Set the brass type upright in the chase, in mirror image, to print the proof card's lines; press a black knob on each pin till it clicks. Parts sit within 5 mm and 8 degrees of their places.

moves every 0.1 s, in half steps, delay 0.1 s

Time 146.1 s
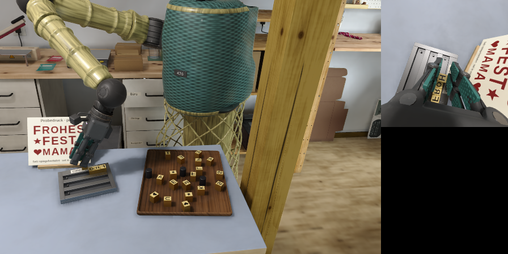C528 R420632444454587480461500592021e369528530

hold
hold
R503500499
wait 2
R502498501
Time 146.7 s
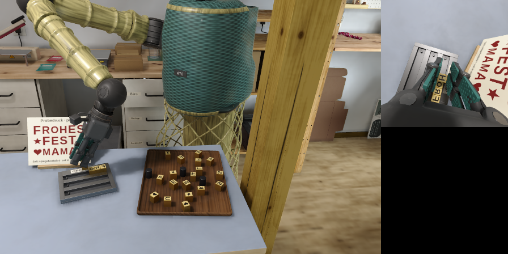C528 R420632444454587480461500592021e370528530

hold
hold
R500506500
R500514500
R500520500
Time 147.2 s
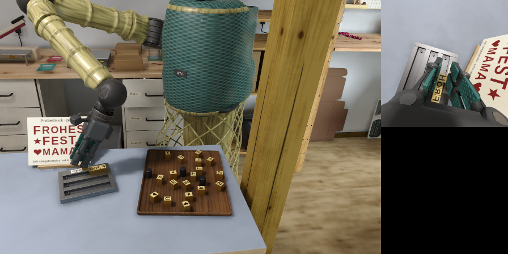C528 R420633444454587480461500592021e370529529

R502522501e501516492
R504520502e499520493
R504518502
R502514501
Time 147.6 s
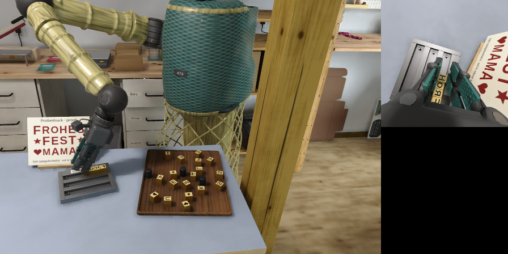C528 R421638444454587480461500592021e370532528

R502510501
R502506501
R502504501
hold
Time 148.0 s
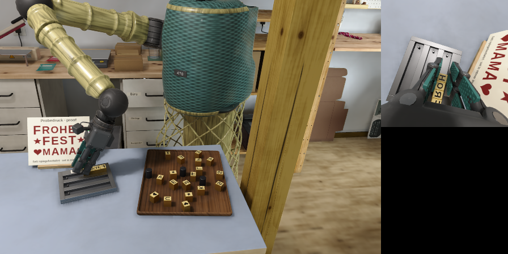C528 R421640444454587480461500592021e370533527

hold
R502500501500500500510
R502500501500500500505
hold
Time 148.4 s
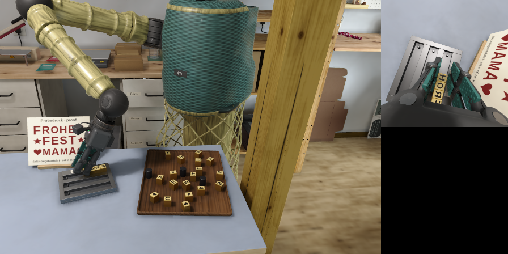C528 R421640444454587480461500592031e370533527

hold
R500496500
R502484501
R508468501
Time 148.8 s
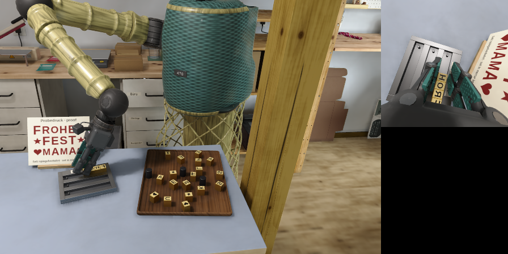C528 R421639444454587480461500592026e370532528

R534458508500496500500e509478500
R566458518500490500508e519476491
R599464528502488501500e535474474
R620472535502486501500e551476459
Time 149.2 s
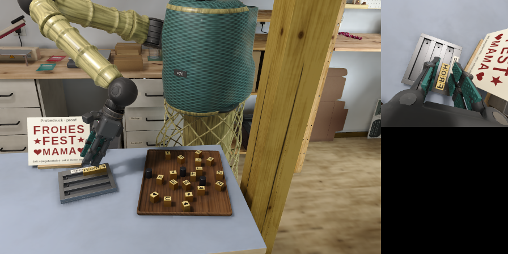C528 R434630448455587478455500589034e375526525

R630480537500484500500e558480451
R629488539500484500500e565486448
R629494539500486500500e571492444
R630496537500486500500e578496442
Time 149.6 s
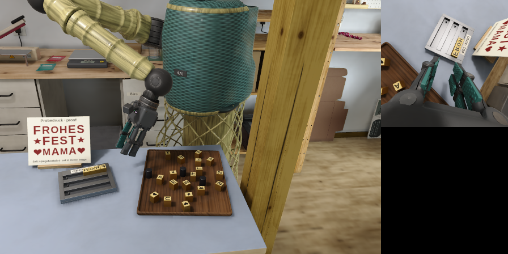C528 R462627456458586472445500584034e389523514

R630500537501484498500e581498444
R628504537501486498500e586502444
R610512533502488501500e580508448
R589518526502488501500e567514457
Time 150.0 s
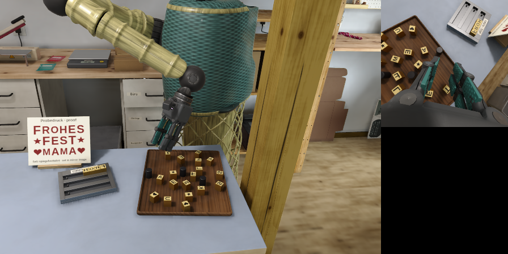C528 R492628464461586468436499577034e407523502

R553522514
R519522506
R504514502
R500506500
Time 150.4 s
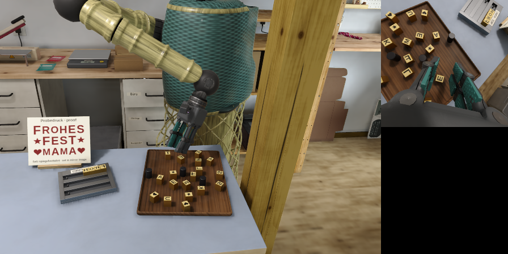C528 R496632466462586467434500575034e414525498

hold
R500500500
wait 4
R497500501
hold
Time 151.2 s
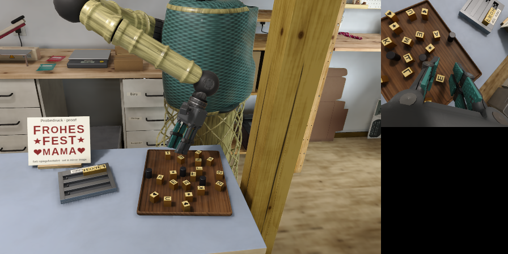C528 R496632466462587467434500575034e413525498

hold
hold
R504510502
R505520504500502500500
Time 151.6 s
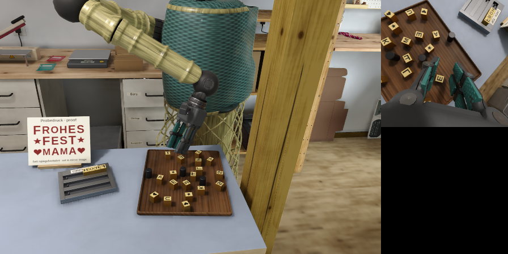C528 R496633466462587467434500576034e414526498

R503528503e505522489
R502530501e502526490
R502526501
R502518501
